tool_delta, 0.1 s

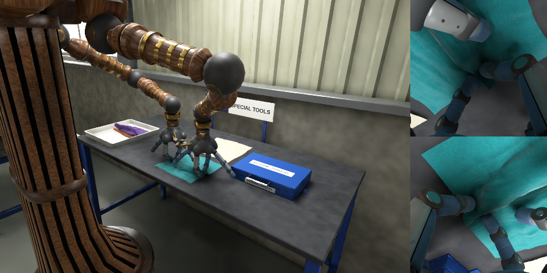R -7 563 1026, 0 100 0, 42 0 91, 22, tips 0 -20 176, 145 0 158, 0 21 177, -145 0 158. L -154 564 1157, 0 100 0, -53 0 -85, 9, tips 0 16 175, 142 0 161, 0 -13 174, -143 0 160. Base. Camera 579, 0 36 93, 100 -1 0

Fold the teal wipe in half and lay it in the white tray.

R500499501500500500518t500488505i501500499m500507504r499500499 L500501500500500500530t500513505i504500497m500485506r497500497 B500500500
